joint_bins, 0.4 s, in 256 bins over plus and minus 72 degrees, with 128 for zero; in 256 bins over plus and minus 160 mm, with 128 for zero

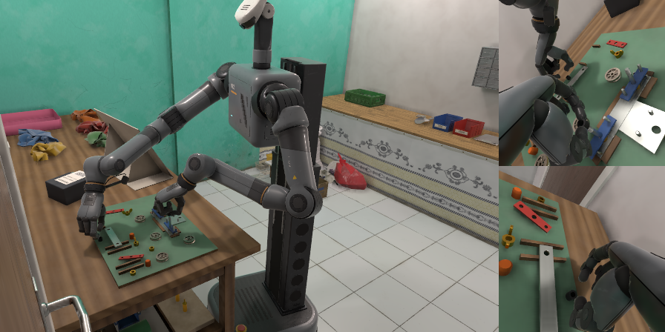R joints 56 13 -58 57 68 -47 -24, 643 77 816, 0 0 -100, 40 91 0, 11, tips 17 27 108, 26 65 109, 6 44 75, -13 40 66. L joints -5 38 -47 130 -6 -70 48, 415 100 854, 3 -1 -100, -98 20 -3, 1, tips 17 -32 107, 25 -56 109, 6 -45 63, -14 -42 57. Torso joints 696. Base. Camera 569 1180 1511, -35 -85 -40, -93 37 3

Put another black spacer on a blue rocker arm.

128 127 128 126 129 129 126 29 128 128 128 128 128 128 128 128 128 128 128 128 128 128 128 127 129 128 128 0 128 126 128 127 130 127 128 128 128 128 128 128 128 128 128 128
